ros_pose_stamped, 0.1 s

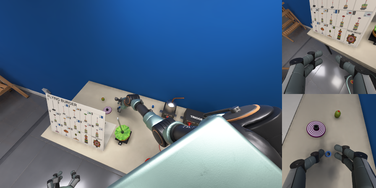R 636 -137 905, 52 30 -80, 72 -66 22, 25, tips 0 -20 145, 12 22 146, -12 21 146. L 321 240 1046, 73 0 -69, -26 -93 -27, 32, tips 0 25 146, 12 -24 147, -12 -24 147. Base. Head -30 52. Camera 117 -37 1700, 53 -31 -79, -50 -87 0
right_pose: {position: {x: 0.6363, y: -0.1372, z: 0.9047}, orientation: {x: -0.855, y: -0.410, z: -0.316, w: 0.024}}
right_gripper: {position: 0.0245}
right_thumb: {thumb_x: 0.0000, thumb_y: -0.0202, thumb_z: 0.1446}
right_index: {index_x: 0.0115, index_y: 0.0215, index_z: 0.1460}
right_middle: {middle_x: -0.0115, middle_y: 0.0213, middle_z: 0.1462}
left_pose: {position: {x: 0.3212, y: 0.2401, z: 1.0460}, orientation: {x: -0.901, y: 0.176, z: -0.389, w: 0.073}}
left_gripper: {position: 0.0317}
left_thumb: {thumb_x: 0.0000, thumb_y: 0.0248, thumb_z: 0.1457}
left_index: {index_x: 0.0115, index_y: -0.0241, index_z: 0.1465}
left_middle: {middle_x: -0.0115, middle_y: -0.0241, middle_z: 0.1465}
base: {forward: 0.0000, left: 0.0000, turn_left: 0.000}
head: {pan: -0.523, tilt: 0.907}

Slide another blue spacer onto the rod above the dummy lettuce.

right_pose: {position: {x: 0.6357, y: -0.1372, z: 0.8931}, orientation: {x: -0.855, y: -0.411, z: -0.317, w: 0.024}}
right_gripper: {position: 0.0208}
right_thumb: {thumb_x: 0.0000, thumb_y: -0.0188, thumb_z: 0.1447}
right_index: {index_x: 0.0115, index_y: 0.0208, index_z: 0.1461}
right_middle: {middle_x: -0.0115, middle_y: 0.0201, middle_z: 0.1461}
left_pose: {position: {x: 0.3212, y: 0.2400, z: 1.0461}, orientation: {x: -0.901, y: 0.176, z: -0.390, w: 0.073}}
left_gripper: {position: 0.0321}
left_thumb: {thumb_x: 0.0000, thumb_y: 0.0249, thumb_z: 0.1457}
left_index: {index_x: 0.0115, index_y: -0.0246, index_z: 0.1465}
left_middle: {middle_x: -0.0115, middle_y: -0.0246, middle_z: 0.1465}
